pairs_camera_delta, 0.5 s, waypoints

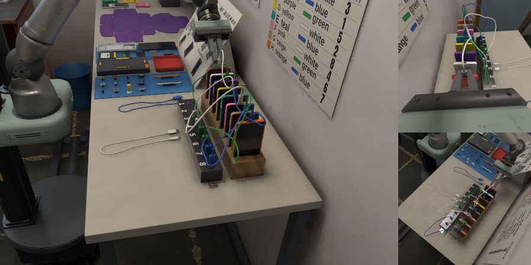R 58 -224 1058, 19 95 -26, -96 12 -25, 11. Base. Camera 621, 4 -81 -59

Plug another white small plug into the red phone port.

position x=-1 y=+11 z=+8 rotation rx=+0.0 ry=-0.1 rz=+0.0 grip=-11 | base forward=+0 left=+0 turn_left=+0.0
